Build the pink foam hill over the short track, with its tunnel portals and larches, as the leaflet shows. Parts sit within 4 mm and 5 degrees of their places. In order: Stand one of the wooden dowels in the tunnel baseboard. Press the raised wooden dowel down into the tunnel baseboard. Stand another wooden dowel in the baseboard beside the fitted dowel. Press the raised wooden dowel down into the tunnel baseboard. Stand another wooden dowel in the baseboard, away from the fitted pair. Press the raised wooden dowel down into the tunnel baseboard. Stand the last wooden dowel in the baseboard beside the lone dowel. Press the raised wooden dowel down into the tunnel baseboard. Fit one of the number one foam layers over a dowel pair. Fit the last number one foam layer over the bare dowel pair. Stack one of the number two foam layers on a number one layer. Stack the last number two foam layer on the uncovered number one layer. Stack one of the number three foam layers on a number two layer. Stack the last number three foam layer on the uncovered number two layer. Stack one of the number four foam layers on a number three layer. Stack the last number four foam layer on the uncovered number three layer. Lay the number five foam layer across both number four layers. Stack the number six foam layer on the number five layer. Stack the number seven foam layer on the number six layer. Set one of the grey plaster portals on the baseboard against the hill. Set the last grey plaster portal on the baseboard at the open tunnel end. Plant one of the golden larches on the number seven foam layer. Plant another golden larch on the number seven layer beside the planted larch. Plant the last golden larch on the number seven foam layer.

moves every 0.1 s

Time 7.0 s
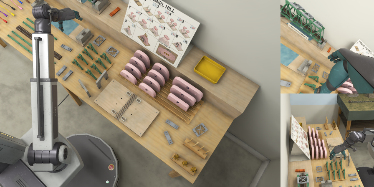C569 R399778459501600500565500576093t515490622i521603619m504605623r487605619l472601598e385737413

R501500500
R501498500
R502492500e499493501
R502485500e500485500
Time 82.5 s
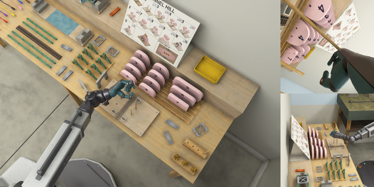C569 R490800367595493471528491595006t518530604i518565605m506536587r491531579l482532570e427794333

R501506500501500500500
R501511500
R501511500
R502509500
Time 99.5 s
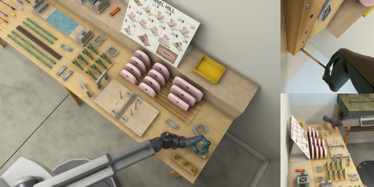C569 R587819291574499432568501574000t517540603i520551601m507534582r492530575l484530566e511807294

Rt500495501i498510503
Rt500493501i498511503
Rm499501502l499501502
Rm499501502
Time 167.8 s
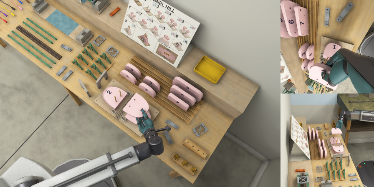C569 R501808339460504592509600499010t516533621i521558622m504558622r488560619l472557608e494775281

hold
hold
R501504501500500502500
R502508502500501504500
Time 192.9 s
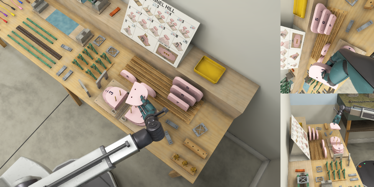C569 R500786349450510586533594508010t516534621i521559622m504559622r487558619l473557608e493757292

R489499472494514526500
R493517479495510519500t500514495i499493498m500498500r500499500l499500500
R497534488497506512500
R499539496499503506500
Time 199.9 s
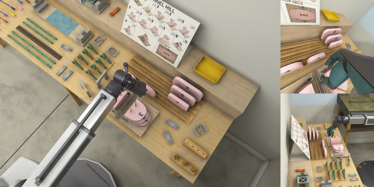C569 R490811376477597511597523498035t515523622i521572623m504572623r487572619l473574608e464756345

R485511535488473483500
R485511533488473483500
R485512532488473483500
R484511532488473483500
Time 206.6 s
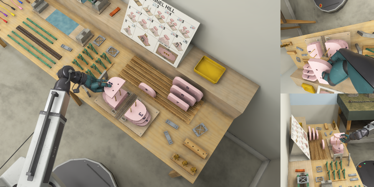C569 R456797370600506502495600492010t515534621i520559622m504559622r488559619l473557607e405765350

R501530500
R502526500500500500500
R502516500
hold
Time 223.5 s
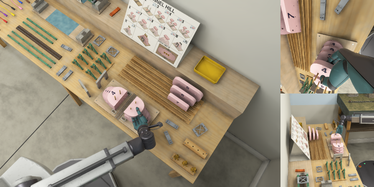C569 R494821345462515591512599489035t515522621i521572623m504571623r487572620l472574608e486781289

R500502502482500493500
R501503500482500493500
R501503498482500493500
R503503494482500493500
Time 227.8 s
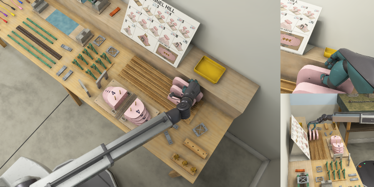C569 R564821385494583556568462563028t515526621i521571623m504568623r487567620l472571608e531787323

R501513500t500503500i500497500m500495500r500494500l500494500
Rt499498500m500495500r500494500l500499500
Ri500498500m500495500r500494500
Ri500498500m500495500r500494500
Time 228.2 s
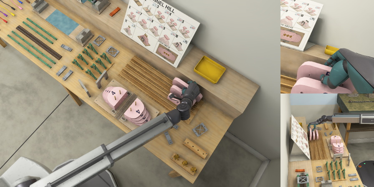C569 R565824385494583556567462564026t515525622i521568623m504562623r487560620l473570608e532789323

Ri500498500m500495500r500494500
R500501500i500497500m500495500r500499499
Rm500495500
Rt500501500i500497500m500495500
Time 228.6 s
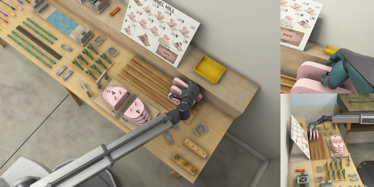C569 R565824385494583556567462563022t515524622i521565623m504557623r487558620l472570608e532790323

Ri501497500m500500499
hold
Ri500497499m500501499
Ri500497499
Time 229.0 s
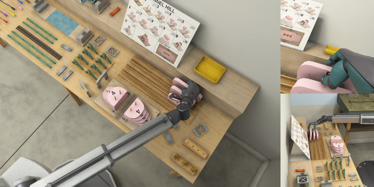C569 R565824385494583556568462563021t515524622i521561622m504558623r487559619l472570608e532790323

Ri500498500
Ri500501500
Ri500501500
Ri500498500
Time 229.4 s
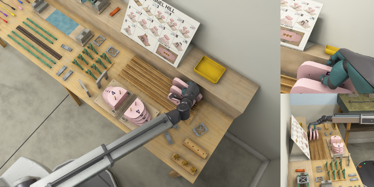C569 R565824385494583556568462563021t515524622i521561622m504558623r487559619l472570608e532790323

hold
Ri500499500
Ri500502500
Rt500508499i500498500m500498500l500499500
Rt501515497i499495499m500496499
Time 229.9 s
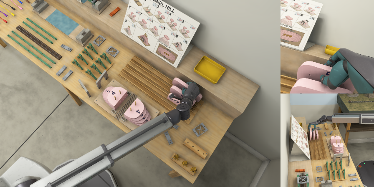C569 R565824385494583556568462563020t515524622i521560622m504557623r487559619l472570608e532790323

Rt502519495i499492498m501495498r501498499
Rl500498500
Rt502518495i500491498m501493498
hold
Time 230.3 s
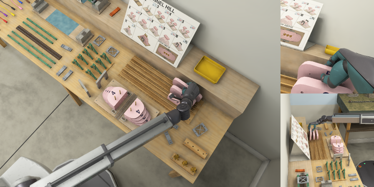C569 R565824385494583556568462563014t515527622i521557622m505556623r488558619l472568608e532790323

Rt501517495m500494498l500499500
Ri500494498l500499500
hold
R501498500
R501490500
R500478500
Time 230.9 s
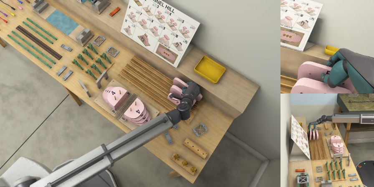C569 R565822385494583556568462563012t515528622i521556621m504555623r488557618l472567608e532788323

R500464500
R500454500t501517495i499493498m500492497r500501500l500499500
R500451500
R499453500
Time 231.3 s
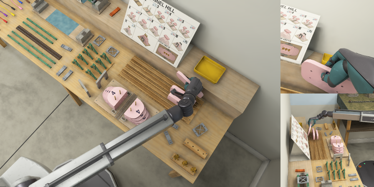C569 R565804385494583556568462563010t516530622i521555621m504554623r488558618l472567608e531773323

R499463500
R500475500
R501487501
hold
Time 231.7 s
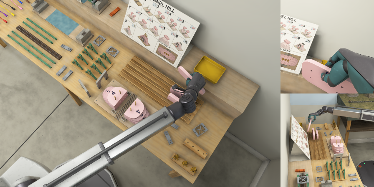C569 R565793385494583556568462563009t516530622i521555621m504554623r488558618l472566608e531762323

R500500500
hold
hold
hold
B498497500
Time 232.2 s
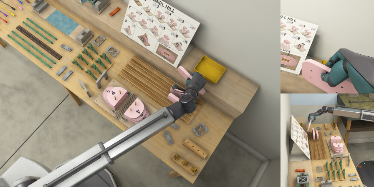C569 R564793385494583556568462563010t516530622i521555621m504554623r488558618l472566608e531762323

B491490500
Rt500518494i500494498r500501500l500499500 B481480500
B473471500
B469465499
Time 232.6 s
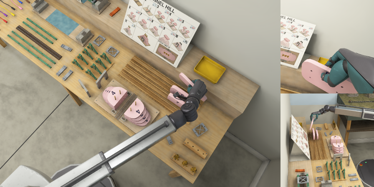C569 R566793372494583556568462563009t515530622i521555621m504554623r488559618l473566608e532762313

B468465499
B471468500
B478475500
B487485500
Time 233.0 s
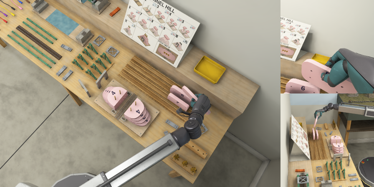C569 R569792354494582556568462563009t515530622i521555621m504554623r488559618l473565608e535762295

hold
hold
Rt500518493m501492496l500499500
hold
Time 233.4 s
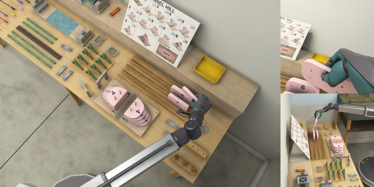C569 R568793355494583556568462563009t515530622i521555621m504554623r488559618l473565608e535762293

hold
hold
hold
R494500500496497496500
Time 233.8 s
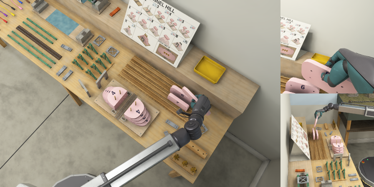C569 R568793355494583556568462563009t515530622i521555621m504554623r488559618l473565608e535762293

R486499500492493492500
R476500501488489487500
R470502502484485483500
R466503502482483481500
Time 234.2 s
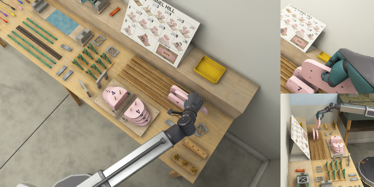C569 R558793354505592538546464581009t515530622i521555621m504554623r488559618l473565608e528758295

R466503501481483480500
R465504501481482480500
R465504500482482481500i500495498
R465504500483482481500
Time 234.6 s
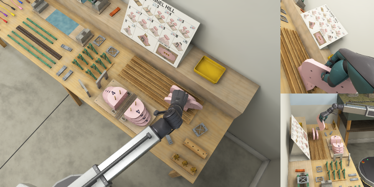C569 R543795353526595517513479597009t515530622i521555621m504554623r488559618l473565608e514754300

R465504501483481481500
R465505500482481481500
R465506500482481481500
R466505500483480481500
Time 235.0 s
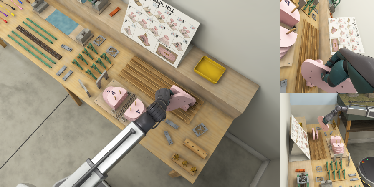C569 R531797353548588505486502599009t515530622i522555621m504554623r488559618l473565608e497752305

R466505499484480482500
R465506498484480482500
R466506498483481481500
R466507499483480481500
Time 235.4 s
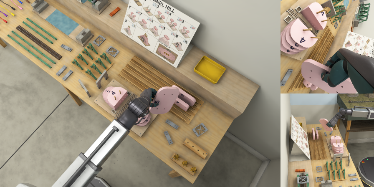C569 R515799352572569504461537584009t515530622i522555621m504554623r488559618l473565608e479753308

R466507498483480482500
R466507497483480482500
R466507497484480482500
R467507497484480482500
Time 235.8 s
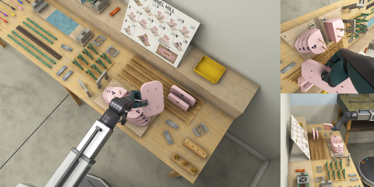C569 R500801351586548514453567558009t515530622i522555621m504554623r488559618l473565608e461756310

R467506497483480482500t499518493m501491495r500501500
R467506497483480482500
R468507497483481482500
R468507497483481481500
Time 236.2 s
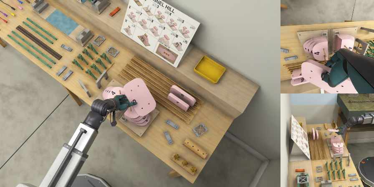C569 R486803350591529531463590525009t515530622i522555621m505554623r488560618l473565608e443761309

R468506497483481481500
R469506496483482482500
R472506496485483484500
R480510497489488488500
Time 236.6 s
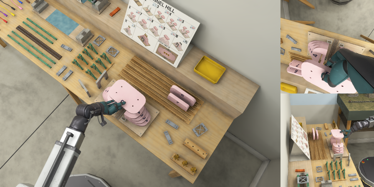C569 R473805349586514550486599496009t515530622i522555621m505554623r488560618l473565608e427767305

R489513499493493493500
R496509500
hold
hold
hold
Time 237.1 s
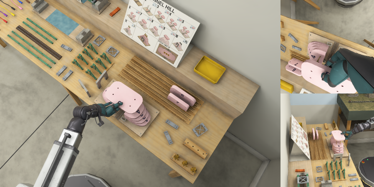C569 R471808349584513552490599492009t515530622i522555621m505554623r488560618l473565608e423771305

R502500500
hold
R502500500500499500500
hold
R501500500500500500500t501519493i499496499r500501500
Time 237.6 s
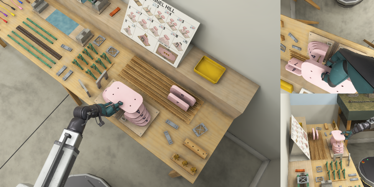C569 R471808349584513553490599491009t515530622i522555621m505554623r488560618l473565608e423771304

hold
hold
R502503500499502498500
R502507501498503497500
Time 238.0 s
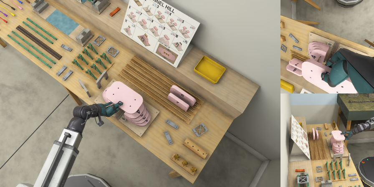C569 R471809349585512551492599491009t515531622i521556621m505554623r488561618l473565608e423772305

R502509501499503497500
R502509500499502498500
R503506499
R503503499
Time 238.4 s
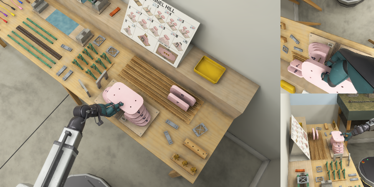C569 R471812349587510549494599490009t515531622i521556621m505554623r488561618l473565608e422775307

R503502500
R502502501
R501501502
R500501501
